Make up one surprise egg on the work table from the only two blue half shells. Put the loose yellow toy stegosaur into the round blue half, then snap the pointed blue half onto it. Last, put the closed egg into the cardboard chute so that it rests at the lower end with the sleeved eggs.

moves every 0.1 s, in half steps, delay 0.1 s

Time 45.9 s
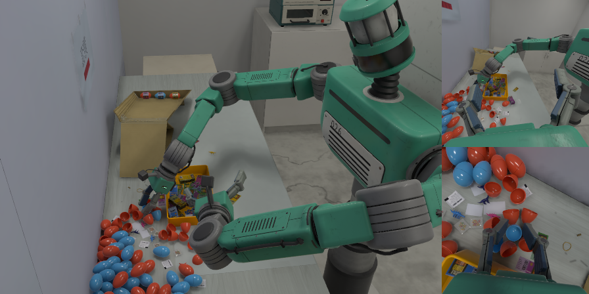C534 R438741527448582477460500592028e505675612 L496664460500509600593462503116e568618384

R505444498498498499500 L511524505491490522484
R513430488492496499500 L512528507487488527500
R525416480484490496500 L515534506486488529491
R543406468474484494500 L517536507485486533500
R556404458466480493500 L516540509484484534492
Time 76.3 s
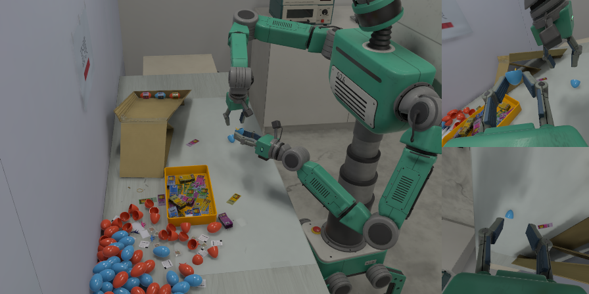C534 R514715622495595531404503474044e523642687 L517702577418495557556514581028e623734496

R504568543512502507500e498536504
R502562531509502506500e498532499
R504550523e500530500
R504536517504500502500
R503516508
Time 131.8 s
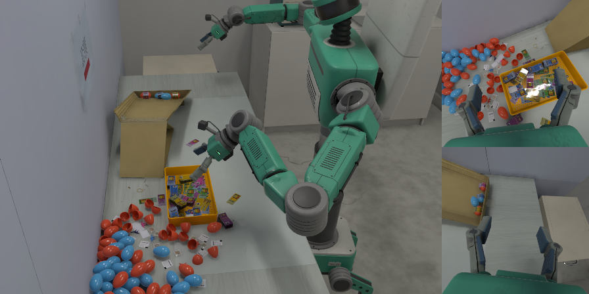C534 R476691763426567505508500600082e601650762 L479703531429571503503499600116e552677452

done
